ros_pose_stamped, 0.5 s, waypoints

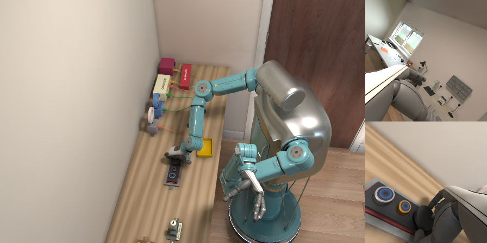R 547 -103 31, 0 -1 -100, 85 -53 1, 33, tips 15 13 110, 15 80 111, 6 43 73. L 394 482 561, 74 66 -15, 66 -75 -4, 96, tips 15 12 123, 21 -106 124, 4 -106 125. Base. Camera 634 1013 1691, -8 -64 -77, -98 17 -4
right_pose: {position: {x: 0.5471, y: -0.1026, z: 0.0305}, orientation: {x: 0.874, y: 0.486, z: 0.001, w: 0.004}}
right_gripper: {position: 0.0334}
right_thumb: {thumb_x: 0.0155, thumb_y: 0.0133, thumb_z: 0.1096}
right_index: {index_x: 0.0152, index_y: 0.0801, index_z: 0.1108}
right_middle: {middle_x: 0.0065, middle_y: 0.0432, middle_z: 0.0734}
left_pose: {position: {x: 0.3936, y: 0.4820, z: 0.5611}, orientation: {x: -0.715, y: -0.258, z: -0.603, w: 0.244}}
left_gripper: {position: 0.0960}
left_thumb: {thumb_x: 0.0151, thumb_y: 0.0120, thumb_z: 0.1231}
left_index: {index_x: 0.0212, index_y: -0.1056, index_z: 0.1243}
left_middle: {middle_x: 0.0040, middle_y: -0.1062, middle_z: 0.1253}
base: {forward: 0.0000, left: 0.0000, turn_left: 0.000}

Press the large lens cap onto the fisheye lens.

right_pose: {position: {x: 0.5702, y: -0.1106, z: 0.0460}, orientation: {x: 0.874, y: 0.486, z: 0.001, w: 0.004}}
right_gripper: {position: 0.0336}
right_thumb: {thumb_x: 0.0153, thumb_y: 0.0139, thumb_z: 0.1097}
right_index: {index_x: 0.0152, index_y: 0.0807, index_z: 0.1109}
right_middle: {middle_x: 0.0065, middle_y: 0.0432, middle_z: 0.0739}
left_pose: {position: {x: 0.3938, y: 0.4822, z: 0.5614}, orientation: {x: -0.715, y: -0.258, z: -0.603, w: 0.244}}
base: {forward: -0.0001, left: -0.0002, turn_left: 0.000}
